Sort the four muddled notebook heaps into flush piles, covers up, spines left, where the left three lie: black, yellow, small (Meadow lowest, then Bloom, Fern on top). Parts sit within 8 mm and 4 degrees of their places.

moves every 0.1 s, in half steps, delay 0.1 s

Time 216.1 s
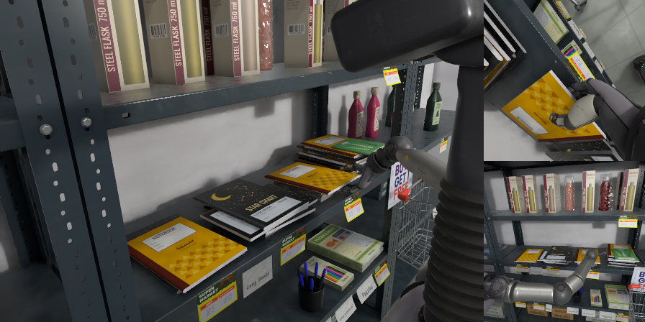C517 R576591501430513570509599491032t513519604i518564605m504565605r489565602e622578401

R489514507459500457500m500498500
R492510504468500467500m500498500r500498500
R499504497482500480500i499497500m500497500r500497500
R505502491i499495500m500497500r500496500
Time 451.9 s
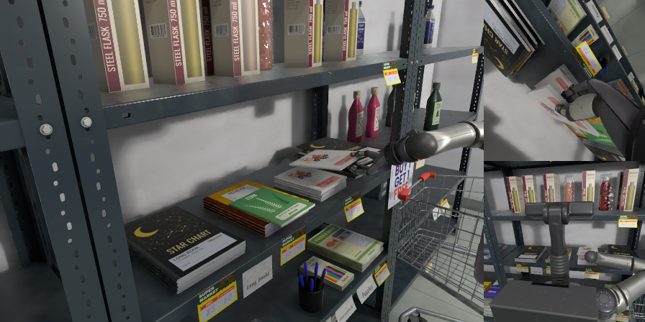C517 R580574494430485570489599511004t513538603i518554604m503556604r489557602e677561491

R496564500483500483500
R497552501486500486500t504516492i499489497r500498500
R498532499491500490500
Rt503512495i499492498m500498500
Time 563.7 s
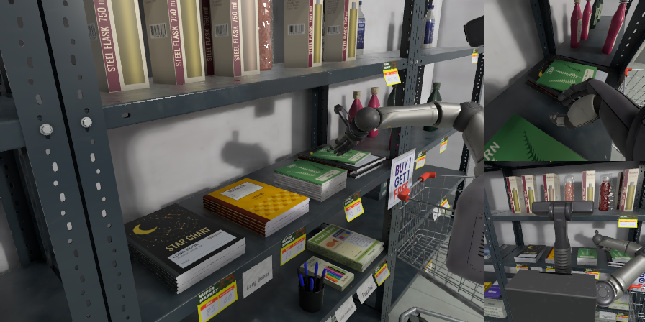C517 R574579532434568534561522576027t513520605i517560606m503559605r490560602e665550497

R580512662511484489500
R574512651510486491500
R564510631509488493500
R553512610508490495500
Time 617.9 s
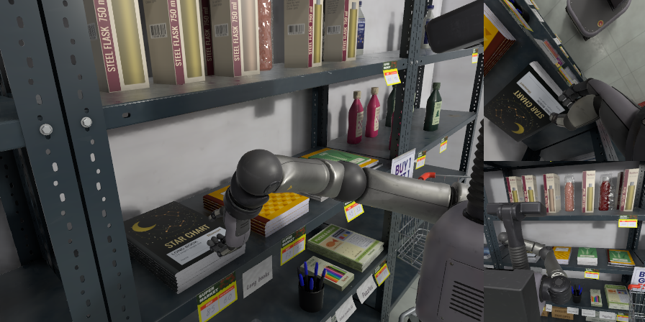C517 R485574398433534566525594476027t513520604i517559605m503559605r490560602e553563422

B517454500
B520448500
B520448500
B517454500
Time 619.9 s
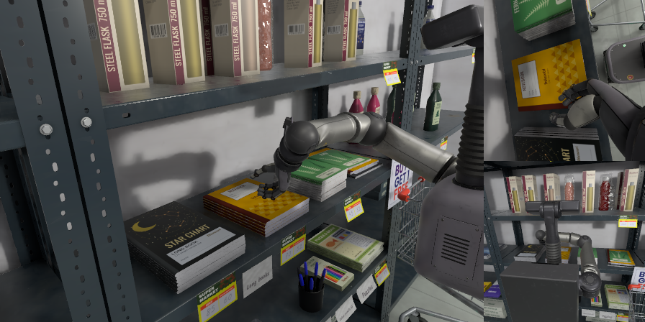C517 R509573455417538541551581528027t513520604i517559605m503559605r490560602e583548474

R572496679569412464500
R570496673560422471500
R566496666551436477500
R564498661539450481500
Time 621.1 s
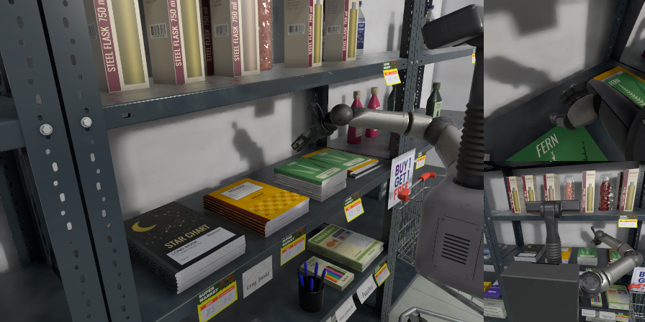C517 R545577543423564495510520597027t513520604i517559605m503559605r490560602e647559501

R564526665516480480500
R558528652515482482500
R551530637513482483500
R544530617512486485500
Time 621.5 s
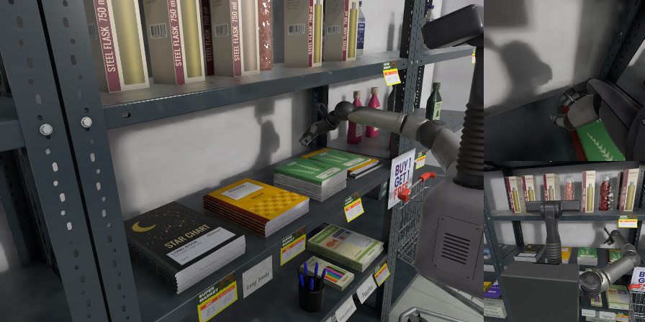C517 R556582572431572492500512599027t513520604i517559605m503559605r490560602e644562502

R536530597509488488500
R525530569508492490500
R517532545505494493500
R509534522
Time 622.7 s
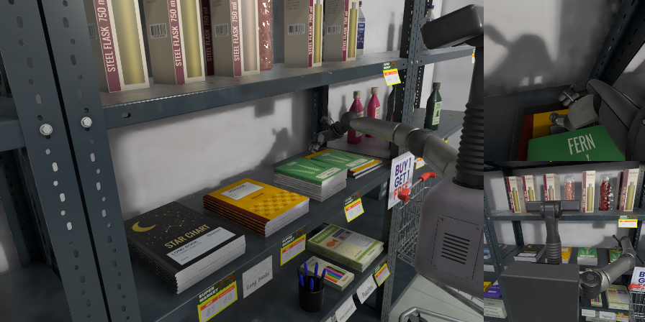C517 R568596586438578491493506600027t513520604i517559605m503559605r490561602e637569504

R512494479
R503472493
R504450495500504500500r500498500
R536450490499522502500
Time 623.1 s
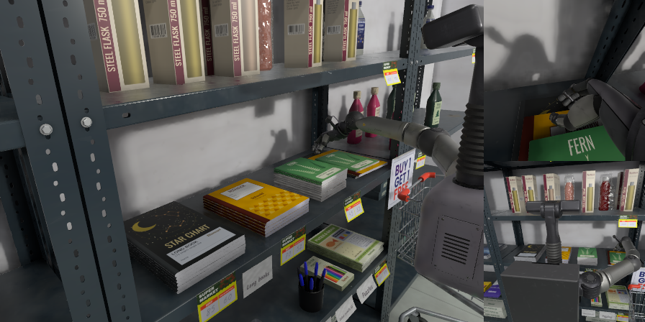C517 R570596582438578491493507600027t513520604i517559605m503559605r489560602e645568503

R573468481500546504500r501500500
R625488470499576508500r500501500
R654494459502596511500
R652494459504598512500
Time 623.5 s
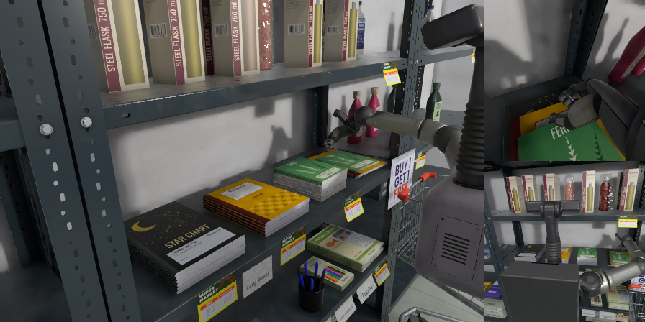C517 R584590580436576509523507597027t513520604i517559605m503559605r490559602e656566500

R630494466507586511500
R586504477504558506500
R545518489501530503500
R514526497
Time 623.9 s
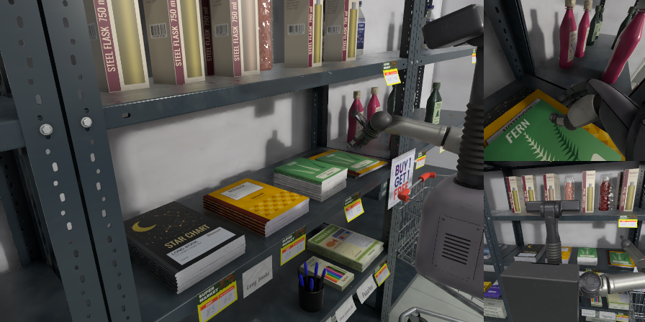C517 R605589575443572540563507577027t513520604i517559605m503559605r489560602e672571492

R503530499
R499522497
R499512497
hold
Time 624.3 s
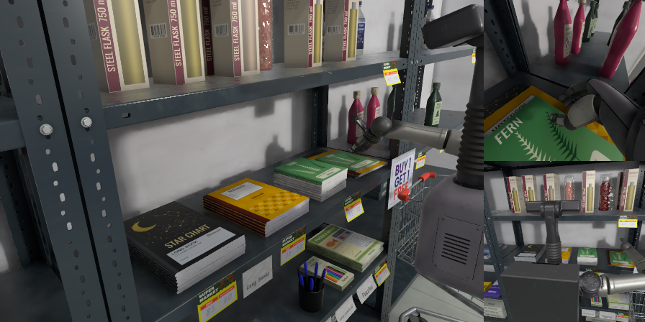C517 R606594575444572541565507576027t513520604i517559605m503559605r489560602e674572492

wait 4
R497498497
R497496497
hold
hold
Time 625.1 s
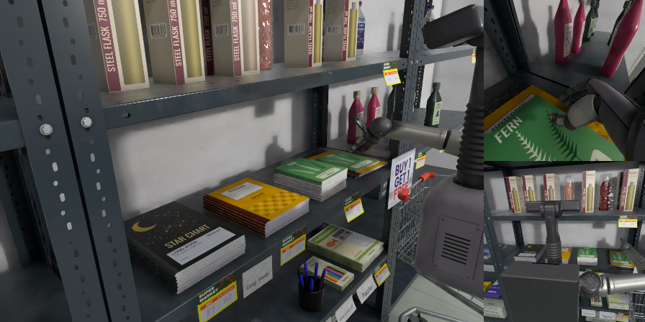C517 R606594575444572541565507576027t513520604i517559605m503559605r489560602e673572492

hold
R486500491
R477500483
R467500475
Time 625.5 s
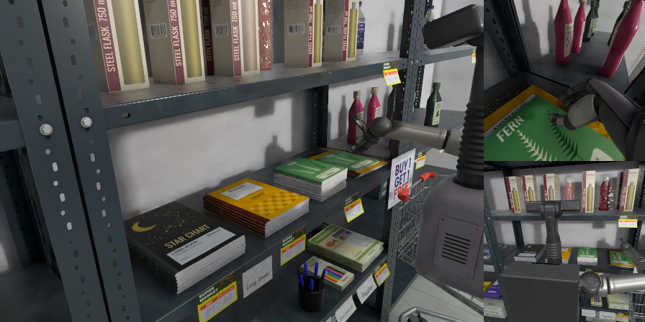C517 R605594574444572541565507576027t513520604i517559605m503559605r489560602e673572492

R467500473
R476498478
R489496489
R497476497r500499500
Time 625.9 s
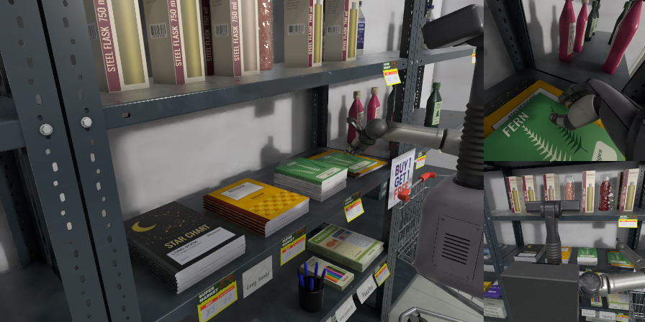C517 R600594571444572541565507576027t513520604i517559605m503559605r489560602e672571493

R496458500500496500500
R471458504500478500500
R440476512500454500500
R402494521500424500500e465492519
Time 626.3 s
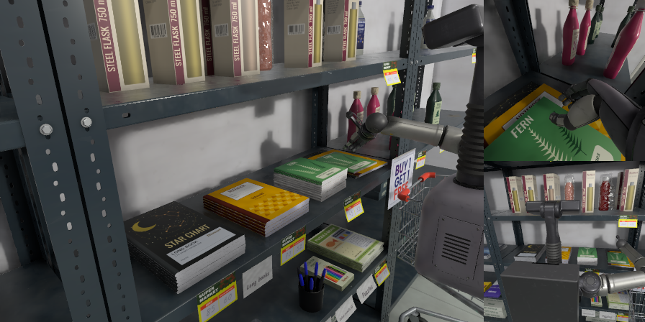C517 R598589571441572537560507580027t513520604i517559605m503559605r489559602e671570493

R377502526498404499500e438488530
R376500528500402500500
R390498525501414503500
R425504517503444503500
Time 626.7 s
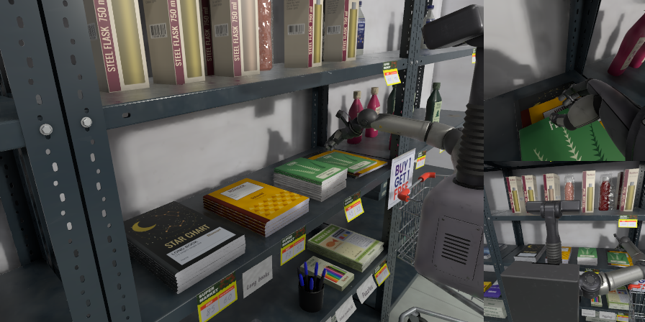C517 R578589575432573501511509599027t513520604i517559605m503559605r489559602e662568498

R461516507503470503500
R487526500
R499528497
R509520488
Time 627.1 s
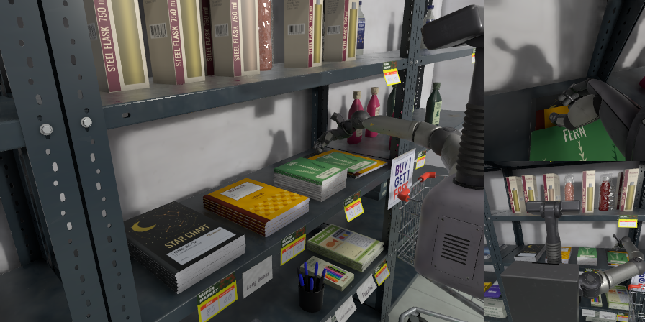C517 R571591576432572489492508599027t513520604i517559605m503559605r489559602e653568501

R517510477
R534502455
R549498437
R558498426
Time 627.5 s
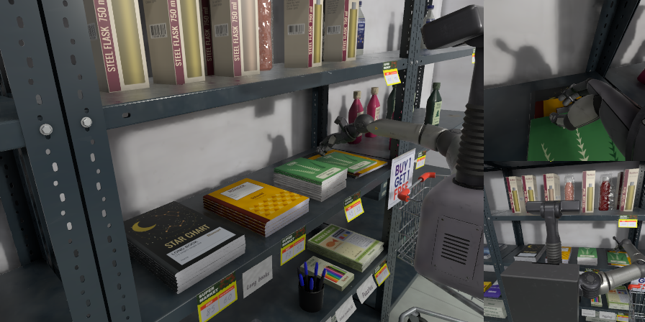C517 R574594571431572489492507599027t513520604i517559605m503559605r489560602e658569500

R561498422
R553498432500500500500
R542498445
R525498467
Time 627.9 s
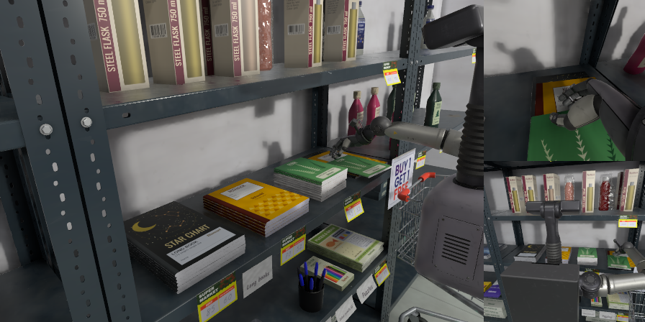C517 R584594559431572490493507599027t513520604i517559605m503559605r489560602e672573493

R511496483
R502480494
R498460499
R504454495496510500500
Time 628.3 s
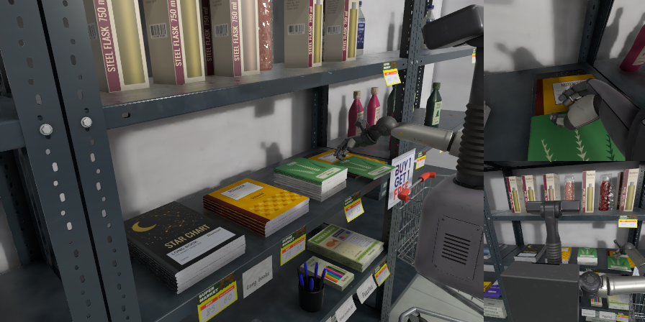C517 R587593556431572490493507599027t513520604i517559605m503559605r489560602e676574490

R515464489489524502500
R533480474475548504500
R549488461464570506500
R561490450453588510500
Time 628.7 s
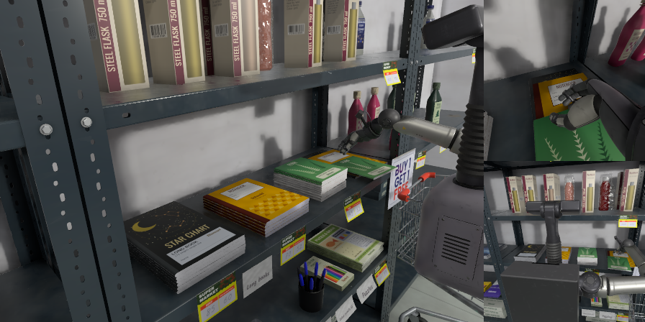C517 R590587554429570495510516598027t513520604i517559605m503559605r489559602e677574489

R570492443448602515500
R575494443445606520500
R573496442447604523500
R572500444449600528500
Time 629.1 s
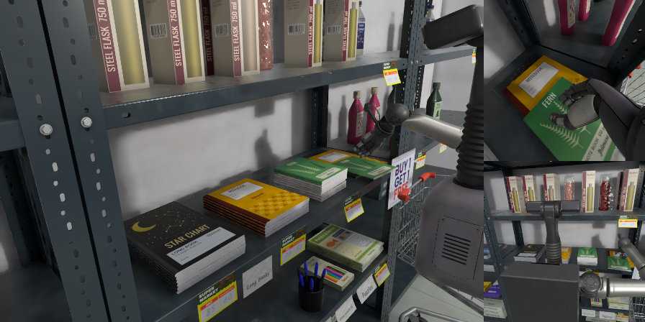C517 R602586545426565518557546568027t513520604i517559605m503559605r489559602e681576486

R569502442450598530500
R571506441452598537500
R572508439452600542500e532522467
R571510441455598545500
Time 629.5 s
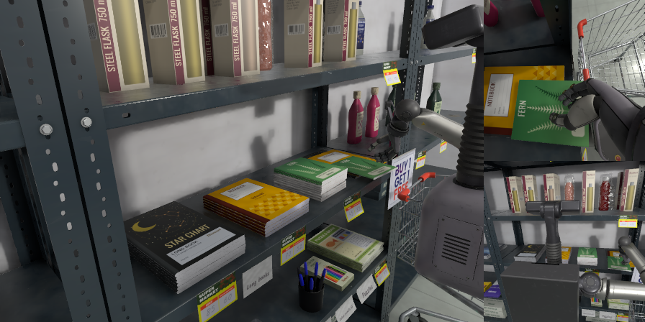C517 R614586537431559543569572512027t513520604i517559605m503559605r489559602e684578483

R565514445460590545500
R551516455468572539500
R536518467478552530500
R520528480487532518500
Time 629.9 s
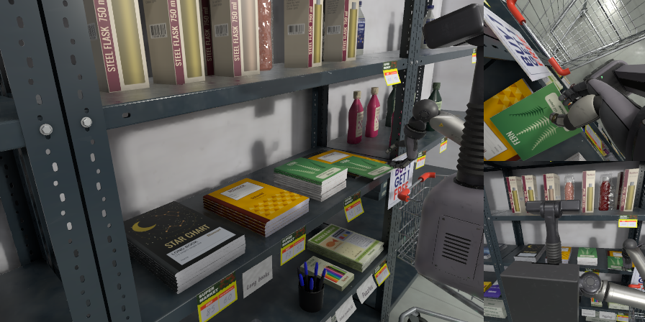C517 R626588528444554563542584466027t513520604i517559605m503559605r489559602e690584476

R507538492
R501536498
hold
hold
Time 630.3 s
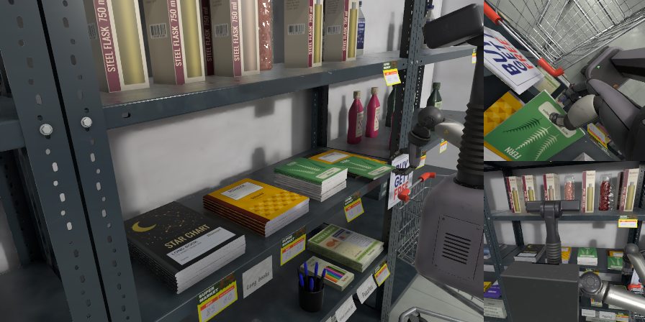C517 R628594527447553566533585458027t513520604i517559605m503559605r489559602e692588471

hold
hold
R497518501
R497534501
R497532501
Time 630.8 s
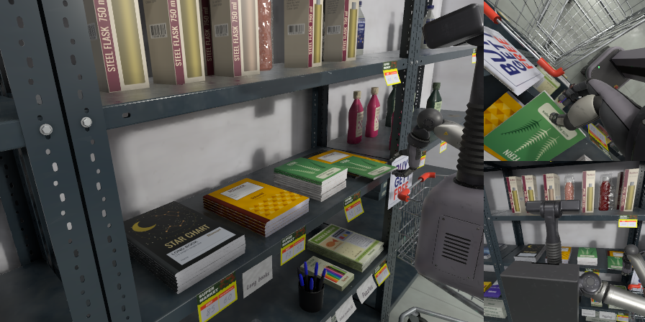C517 R627596527447553566533585458027t513520604i517559605m503559605r489559602e692588470

hold
R498504499
hold
hold
hold
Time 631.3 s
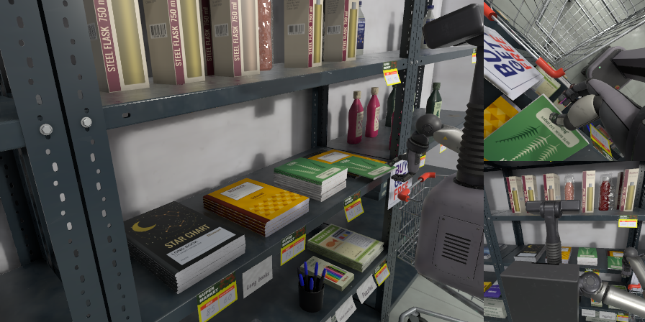C517 R627599527447553566533585459027t513520604i517559605m503559605r489559602e693589469

Re509484493
Re512472490
Re513464488
Re511464489
Re511462487
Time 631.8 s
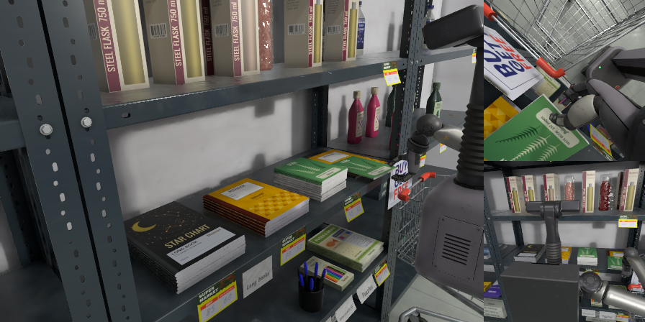C517 R628599527447553566533585458027t513520604i517559605m503559605r489559602e695585468

Re511464487
hold
hold
Re501488498
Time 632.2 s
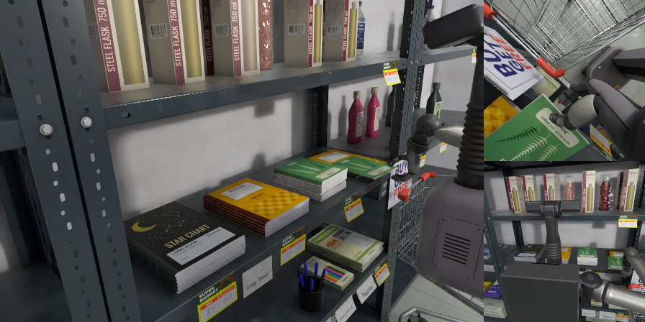C517 R627599527447553566533585459027t513520604i517559605m503559605r489559602e696579466

hold
hold
hold
hold
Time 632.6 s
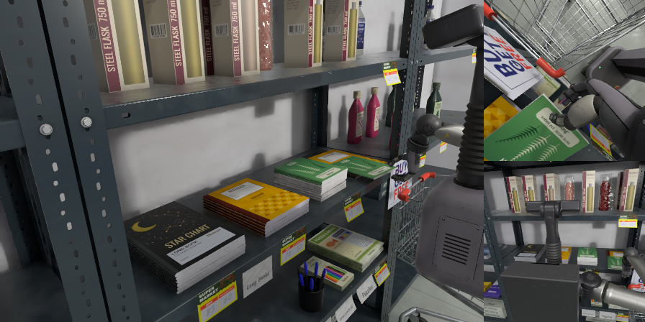C517 R627599527447553566533585458027t513520604i517559605m503559605r489559602e696578465

R489500507
R478500513
R466500522500502500500
R461498524
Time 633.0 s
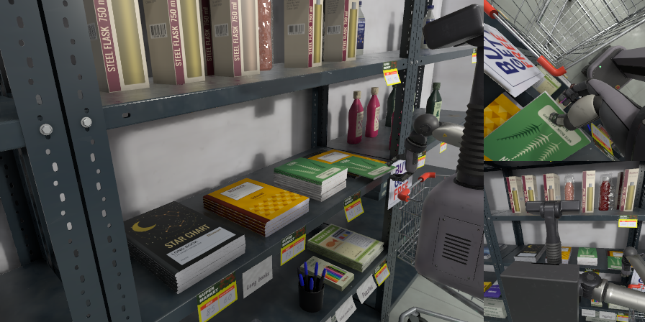C517 R626599529447553566533585459027t513520604i517559605m503559605r489559602e696578467

R464498521
R473498515504502501500
R485492505513500511500
R496486499526500521500
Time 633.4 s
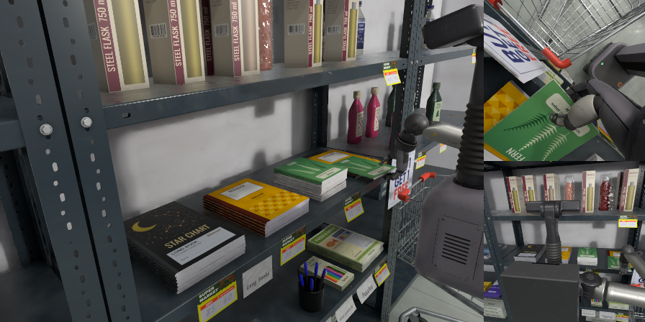C517 R620599532448552567532585459027t513520604i517559605m503559605r489559602e692577473

R505478491544500536500
R509472486556500544500
R507472486556500544500
R505474487546500537500t500503500i500496500m500496500r500495500
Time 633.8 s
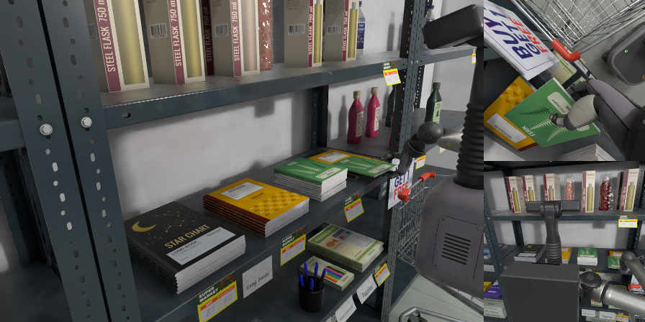C517 R621596532441528576517596478027t513520604i517559605m503559605r489560602e698580462

R501484492530500524500i500495500m500495500
Rt500503501m500495500r500495500
Rt500503501i500495500m500495500r500494500
Rt500503500i500495500m500495500r500494500
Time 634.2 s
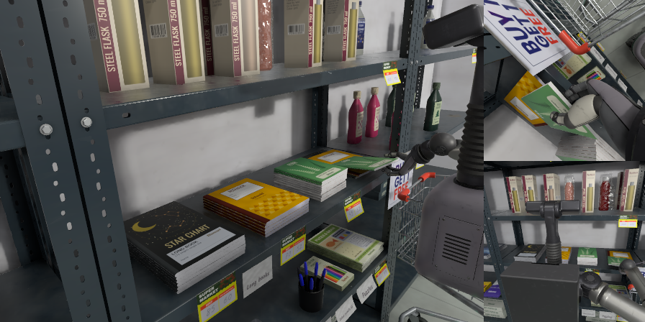C517 R621592531439500579500600500020t513522604i517555605m503555605r489555602e701585450

Rt500505500i500495500m500494500r500494500
Rt499505500i500494500m500494500r500494500
Rt499504500i500494500m500494500r500494499
Rt500505500i500494500m500494500r500493499
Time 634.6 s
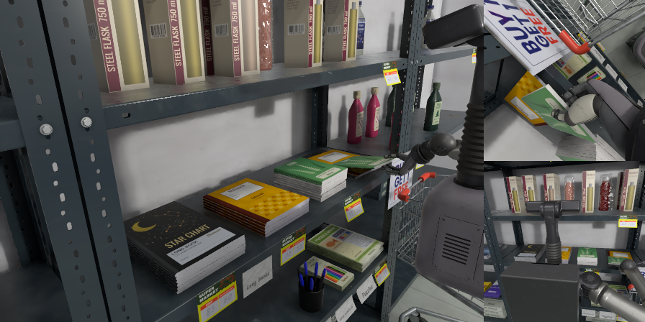C517 R621592531439500579500600500009t513527605i517549606m503549606r489548603e701586450

Rt500505500i500494500m500494500
Rt501506498i500497498m501498498r501499500
Rt502515494i500493496m501497497r501497499
Rt503523490i499490494m501495496r501496498
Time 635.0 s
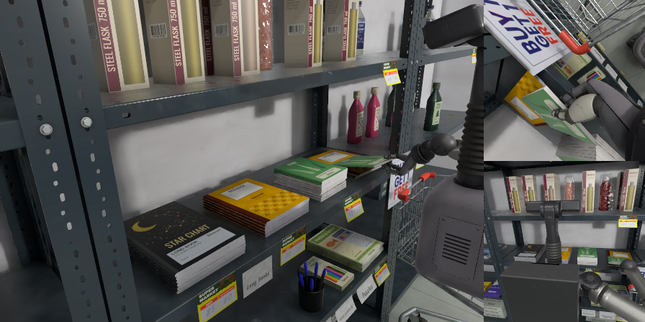C517 R621592531439500579500600500005t512528605i517545606m503546607r489545603e701586450

Rt502523490i499488495m500493497
Rm500493497
Rt502521491i500487495
R498498499
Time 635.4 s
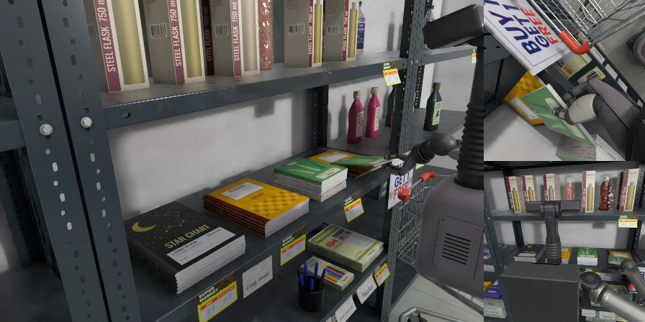C517 R621592531439500579500600500003t513530604i517546605m503546605r489544602e701585450

hold
hold
hold
R498494499
R498478499505500504500
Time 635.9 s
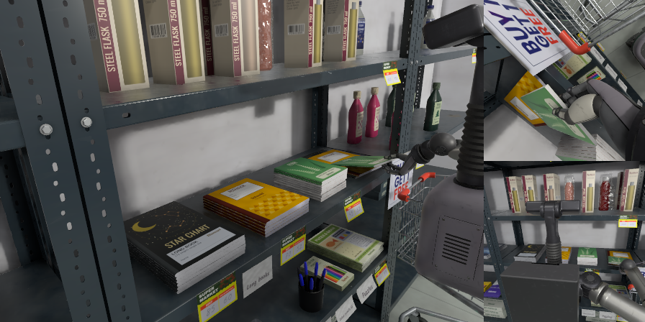C517 R621592531439501579500600500003t513530604i520545605m503545605r489544602e701585450

R499458497508500507500
R501430496515500512500e500504494
R501410496520500516500
R501406496522500517500
